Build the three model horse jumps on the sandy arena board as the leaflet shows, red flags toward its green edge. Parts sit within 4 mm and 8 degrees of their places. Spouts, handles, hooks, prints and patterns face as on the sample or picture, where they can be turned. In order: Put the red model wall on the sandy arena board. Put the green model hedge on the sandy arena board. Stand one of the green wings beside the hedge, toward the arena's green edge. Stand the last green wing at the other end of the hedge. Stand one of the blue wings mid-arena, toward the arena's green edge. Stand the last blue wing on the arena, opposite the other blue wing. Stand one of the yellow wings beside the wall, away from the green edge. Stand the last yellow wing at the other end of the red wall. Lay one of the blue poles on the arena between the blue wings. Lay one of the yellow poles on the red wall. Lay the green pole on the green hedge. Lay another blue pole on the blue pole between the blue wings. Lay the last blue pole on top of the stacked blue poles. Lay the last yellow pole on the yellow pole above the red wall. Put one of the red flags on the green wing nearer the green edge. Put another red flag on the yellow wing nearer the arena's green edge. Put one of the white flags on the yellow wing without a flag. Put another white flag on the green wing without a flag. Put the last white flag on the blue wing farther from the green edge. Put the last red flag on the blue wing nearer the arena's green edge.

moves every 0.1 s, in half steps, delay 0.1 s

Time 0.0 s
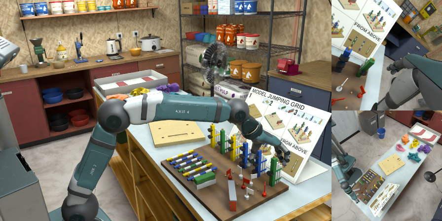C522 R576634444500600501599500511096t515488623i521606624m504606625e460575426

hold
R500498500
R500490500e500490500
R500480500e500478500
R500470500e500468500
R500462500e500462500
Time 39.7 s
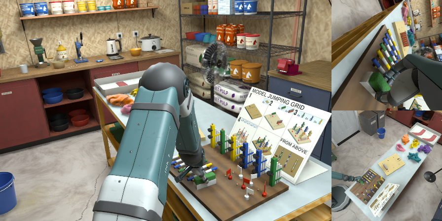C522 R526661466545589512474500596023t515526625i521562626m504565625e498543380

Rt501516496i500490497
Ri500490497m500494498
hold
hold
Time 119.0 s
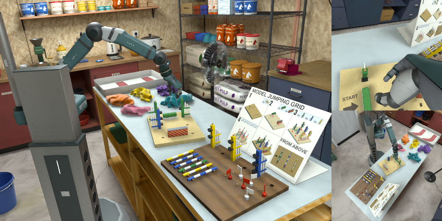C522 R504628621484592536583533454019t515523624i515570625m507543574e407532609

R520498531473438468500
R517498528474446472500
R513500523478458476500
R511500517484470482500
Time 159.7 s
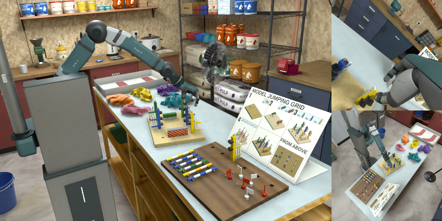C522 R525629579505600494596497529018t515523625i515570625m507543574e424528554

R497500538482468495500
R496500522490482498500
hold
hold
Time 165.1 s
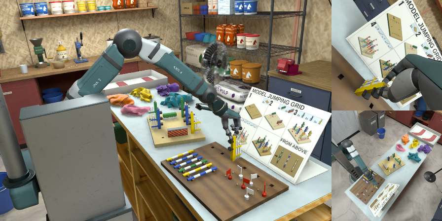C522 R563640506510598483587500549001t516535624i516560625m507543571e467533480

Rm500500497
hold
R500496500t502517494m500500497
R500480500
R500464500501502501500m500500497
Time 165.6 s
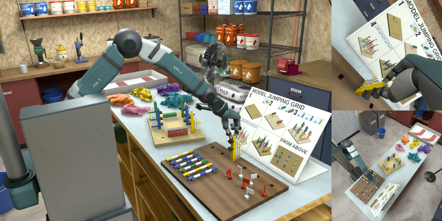C522 R563639506510598483587500549001t515535624i516560625m507543567e467533480

R497458497507510507500
R495460494512522513500
R491464490518536522500m500501498
R488464487521546529500
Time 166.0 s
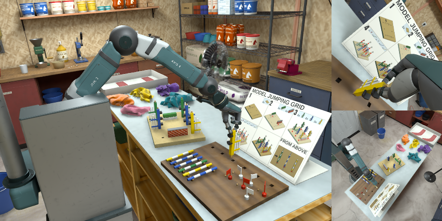C522 R562632505504599486591502542001t516535624i516560625m507543564e464530479

R486460485524554532500
R485458484524560532500
R484456482521564532500
R481458482520564533500
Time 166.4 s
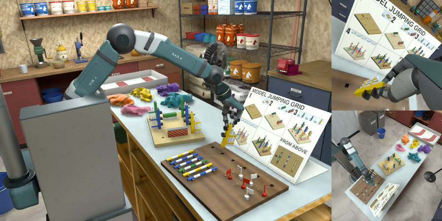C522 R558624503480598507598519507002t516535624i516560625m507544563e463528477

R479458484517566533500
R479458484513566532500
R479458484510568532500
R479458484507566531500
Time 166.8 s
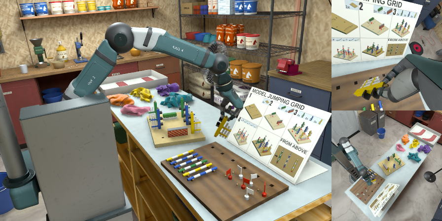C522 R554615501468590529587540471002t516535624i516560625m507544562e462528475

R481462488503562527500
R482468489500552524500
R486474491499542520500
R490482493499530514500
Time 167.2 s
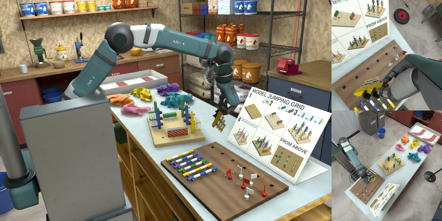C522 R550607499468582548556557439002t516535624i516560625m507544562e462528474

R494490497498516507500
hold
R500498500500500500500
hold
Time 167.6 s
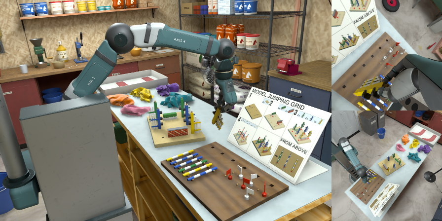C522 R548603498471580553538560430002t516535624i516560625m507544562e463528474

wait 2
B502500500
B508500500
R499500501 B516500500
Rt503517494m500501500 B525500500
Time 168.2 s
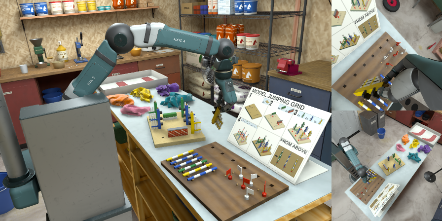C522 R548603499471580553538560430002t516535624i516560625m507544562e462528475

B533500501
B541500501
B548500501
B555500501
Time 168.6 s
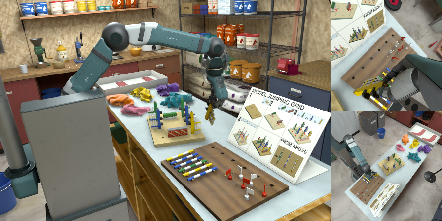C522 R542603511471580553538560430002t516535624i516560625m507545562e457528487

B561500501
B565500502
B568500502
B570500502
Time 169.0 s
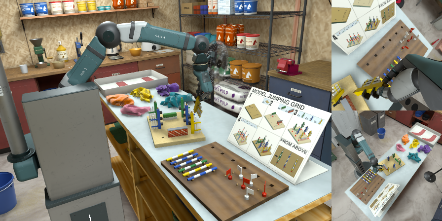C522 R530603537471580553539560430002t516535624i516560625m507545562e446528510

B572500501
B572500501
B572500501
B571500501
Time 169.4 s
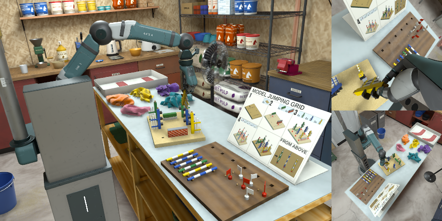C522 R516603565471580552539560430002t516535624i516560625m507545562e433528537

B568500501
B563500501
B559500502
B553500501
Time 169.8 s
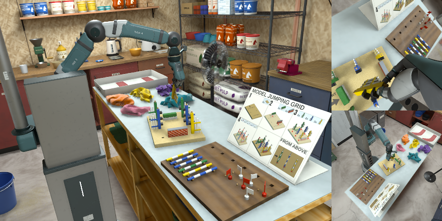C522 R504603591470580552539560430002t516535624i516560625m507545562e420528563

B546500501
B539500501
B531500501
B523500500
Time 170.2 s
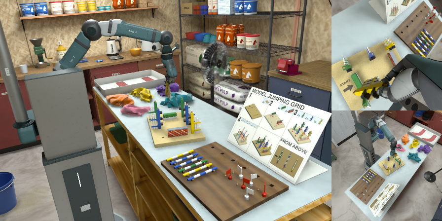C522 R495603608470580552539560431002t516535624i516560625m507545562e411528581

B515500500
B506500499
B501500490
B499500474
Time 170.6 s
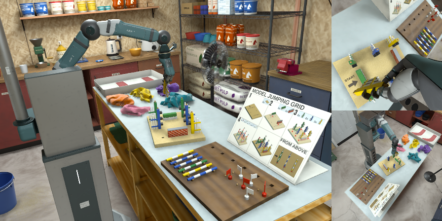C522 R493603613470580552540560431002t516535624i516560625m507545562e408528588

R500500497 B500500455
B500500442
R500500497 B500500435
R500500497500502500500 B500500433
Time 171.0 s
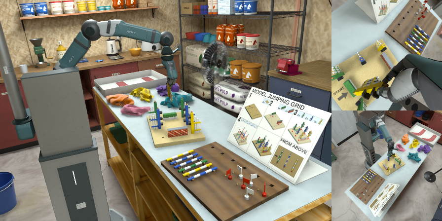C522 R499603594478580556530560426002t516535624i516560625m507545562e410528582

B500500437
B500500447
B500500461
R501498501 B500500479
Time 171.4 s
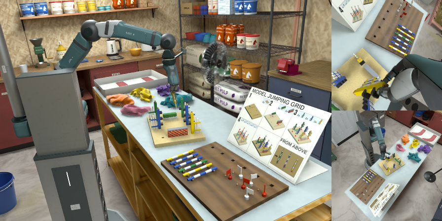C522 R502603570488580559516560422002t516535624i516560625m507545562e413528572

R500498503
R500500506500498500500
R500500503
hold
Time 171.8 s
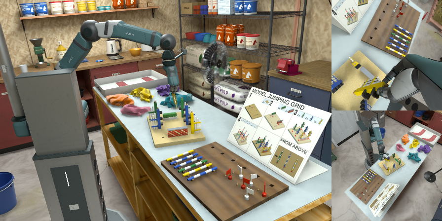C522 R502603567489580559515560421002t516535624i516560625m507545562e413528571

hold
R494500500500514506500
R489500500501530513500
R483500499499544520500
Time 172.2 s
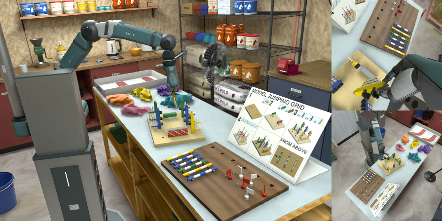C522 R501603567491579560508561421002t516535624i516560625m507545562e413528571

R477500499499556525500
R473500500495564530500
R473500500490570534500
R473500503486570535500
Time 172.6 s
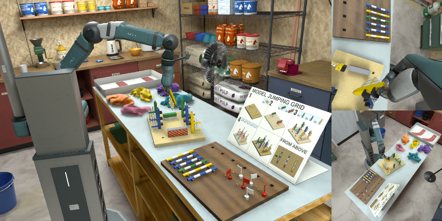C522 R497603567501580560464556426002t516535624i516560625m507545562e415530571

R473502503482570536500
R474508505477568537500
R474518505473566539500
R473542506469562537500
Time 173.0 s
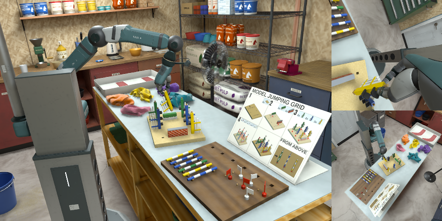C522 R491605567506589544419531449002t516535624i516560625m507545562e420534571

R474568505467554535500
R479590503475538526500
R484600501484522515500
R489588500491512508500
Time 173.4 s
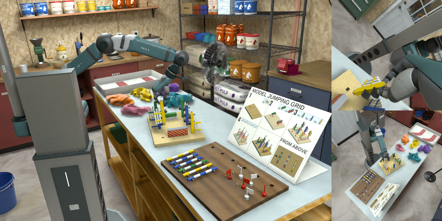C522 R487618567499597526403505475002t516535624i516560625m507545562e428543572

R492564500494508505500
R496534501
hold
hold
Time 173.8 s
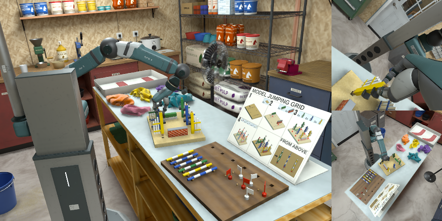C522 R485632567496598521402499482002t516535624i516560625m507545562e431549572

hold
R501506501
R503512503499500501500
R501510501
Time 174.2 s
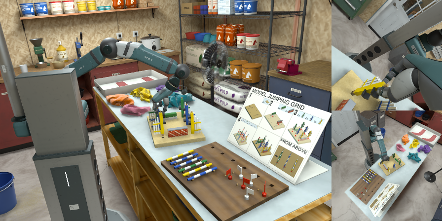C522 R485633567496598521402500482002t516535624i516560625m507545562e431549572

R500506500
R499506499
R500510500
R500514500
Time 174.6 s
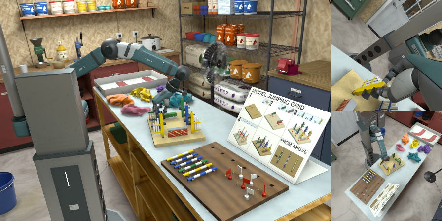C522 R485634567495598520402499482002t516535624i516560625m507545562e432550572

R500514500
R500508500
R500504500
hold
hold
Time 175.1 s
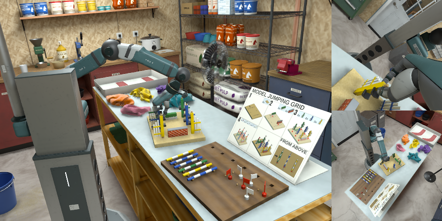C522 R485637567495598520402499482002t516536624i516560625m507545562e433551572

R500504500499500499500t503525490i504476490m500500501
R500508500499502499500t504530486i505471486
R499514501
R499520501t504530486i506470486
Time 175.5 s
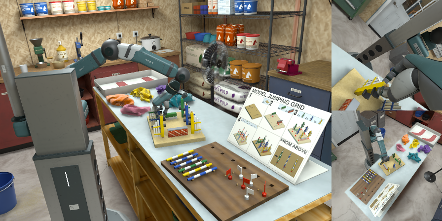C522 R485637567496598520402500482001t516536624i516560625m507545563e433551572

R500524500i506470485
R500526500
hold
Rt503530486m500500499
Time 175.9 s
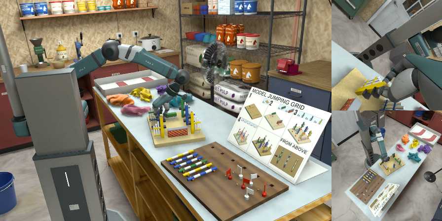C522 R485639567496598520402500483001t516536624i516560625m507545563e433552572

R500510500
R499502501t502523490i504477490
R499500501t500508498i501492498m500500501
Rt500499500i499501500m500500501
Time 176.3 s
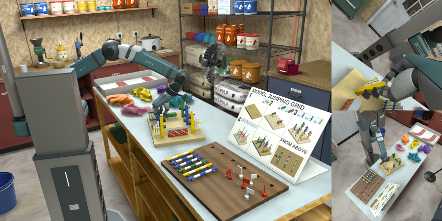C522 R485639567496598520402500483002t517536624i518560625m507545562e433552572

Rt499497500i497503500
Rt500496500i499505500
Rt499490500i499508500m500498503
Rm500499503
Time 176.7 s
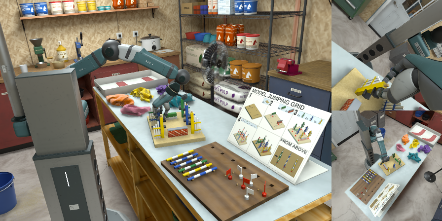C522 R485639567496598520402500483008t516532624i516564625m507545563e433552572

Rt500494500i500503500m499499507
Rt500499500m499500506
Ri500499500m500501504
Rm500500502
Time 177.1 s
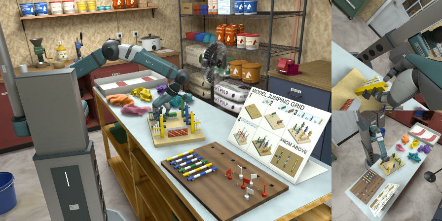C522 R485639567496598520402500483016t515525624i515569625m506544570e433552573

Rm500500502
Rm500500502
Rm500500502
Rm500500502
R500498500
R500482500
R500466500t500501500i500498500
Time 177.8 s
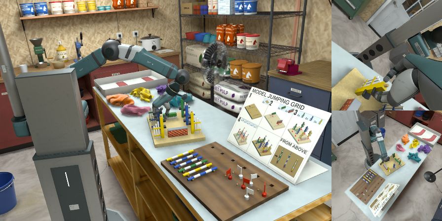C522 R485639567496598520402500483016t515525624i515569625m506544574e433552573

R500462500t500508498i501493498m500500499
R500468500t500503500i500497500m500500501
R500480500t500509498i501492498m500500499
Rt501515496i502485496m500500497
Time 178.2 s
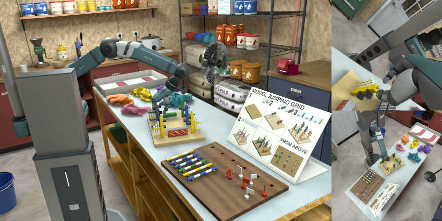C522 R485632567496598520402500483009t515530624i516564625m506543574e431549573

Rt500502500i500498500m499500500
Rt500506499i500495499m500500499
Rt499490503i498510503m500500502 B500500499
B500500494
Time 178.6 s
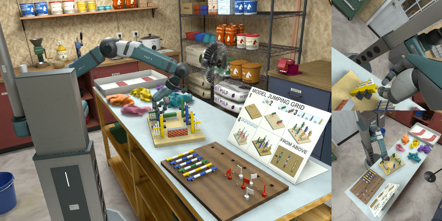C522 R485631567496598520402500483000t516538622i516557623m506544572e431548573

Rm500500502 B500500483
B499500470
R500500497 B499500458
B498500447
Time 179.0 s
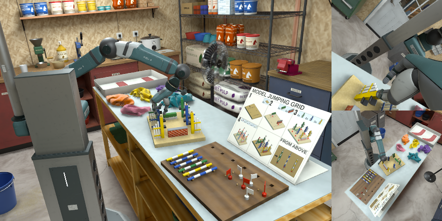C522 R485631562497598520401500487009t515530624i515564625m506544574e432548569

B498500438
R499500499 B498500431
B499500426
R499500499 B498500422
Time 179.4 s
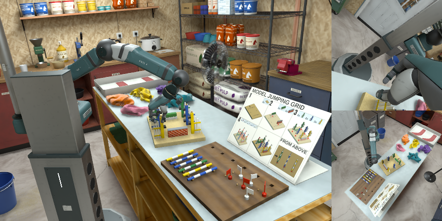C522 R482631535501598520400500507009t515529625i515564625m506544574e431548556

B498500421
B498500420
B498500423
B498500427
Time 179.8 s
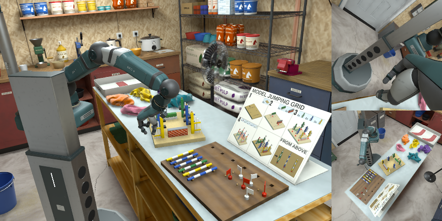C522 R474631511505598520404500527009t515529625i515564625m506544574e428548539

B498500434
B499500443
B499500453
B499500464
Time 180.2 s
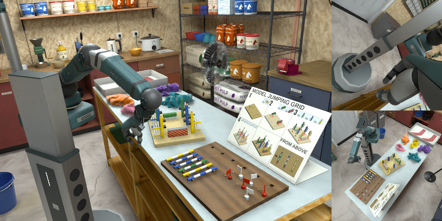C522 R460631487509598518412500547009t515529625i515564625m506544574e421548526

R503500503 B499500475
B499500487
R503500503
hold
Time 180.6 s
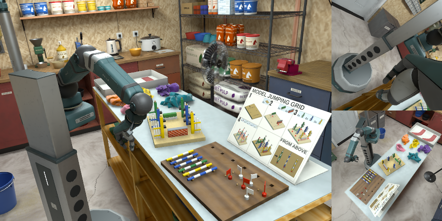C522 R455631481510598517415500553009t515529625i515564625m506544574e418548521

hold
hold
hold
R513504499502490490500
R527510500501476480500
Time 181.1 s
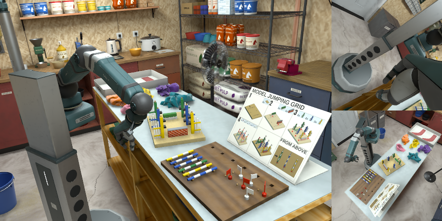C522 R455631481510598517415500553009t515529625i515564625m506544574e418548521

R540518499501464469500
R550522498501454463500
R560524497500446459500
R567526496498440456500
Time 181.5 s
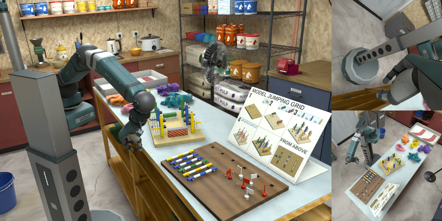C522 R463635481524594523406517531009t515529625i515564625m506544574e420548522

R568528494496436457500
R568528494493434460500
R570528493492432461500
R571526494489430464500
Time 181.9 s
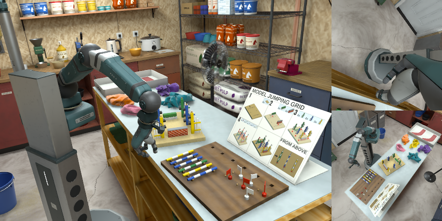C522 R478640480538585536412545487009t515529625i515564625m506544575e422548524

R572526496486430467500
R572526496483430470500
R574526494481430471500
R574526494478430474500
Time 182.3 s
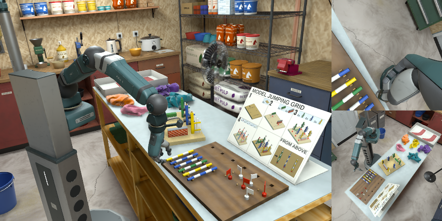C522 R493646480536580549443560444009t515529625i515564625m506544575e426551526

R574526497475430476500
R574526500474430478500
R575524499470432479500
R572524499468434480500
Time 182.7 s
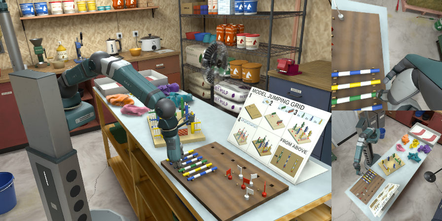C522 R508651480523583551491554416009t515529625i515564625m506544575e430558527

R566522501469440485500
R559518502472446488500
R547516503475458490500
R535512503482470492500
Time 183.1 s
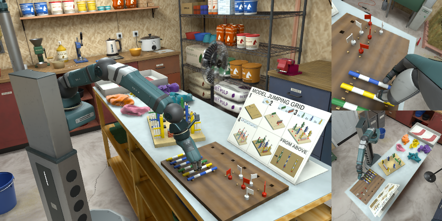C522 R522656479512591540535534413009t515529625i515564625m506544575e435565528

R518506502490484495500
hold
R500500500499500499500
hold
